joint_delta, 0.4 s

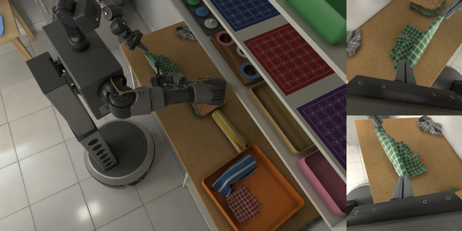R joints 85 26 -127 137 -15 -60 82, 392 -51 957, 46 52 -72, 89 -33 32, 2. L joints 67 56 -100 137 -25 -42 63, 415 162 959, 46 -52 -72, -88 -39 -28, 2. Torso joints 817. Base. Camera -63 -752 2175, 27 35 -90, 82 -57 2

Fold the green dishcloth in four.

R467420492490366462613498 L442486468510531423411498 T502
